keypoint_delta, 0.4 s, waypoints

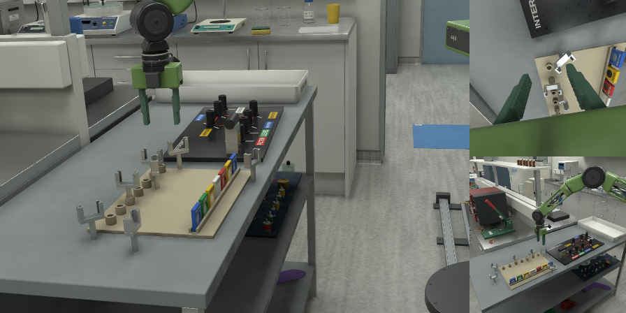R -198 421 1547, 1 100 1, 99 -1 -16, 64. Base. Camera 546, -2 32 95, 100 6 0

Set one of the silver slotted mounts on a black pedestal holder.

R480518422500499504497500491 B500500500
